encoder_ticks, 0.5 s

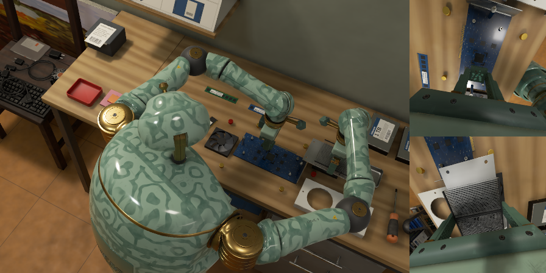R joints 97 31 -80 74 122 -117 -27, 620 -207 106, 0 0 -100, 95 31 0, 98. L joints 109 9 -101 86 125 -96 33, 514 -8 90, 0 0 -100, -95 -32 0, 35. Torso joints 219. Base. Camera -265 -467 1419, 40 39 -83, 73 -69 2
3151,2398,1143,2887,3431,720,1743,98,3286,2151,900,3025,3473,953,2428,35,219,0,0,2048

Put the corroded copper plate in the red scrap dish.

3153,2399,1143,2888,3432,719,1745,86,3313,2422,881,3296,3443,957,2425,29,219,0,0,2048
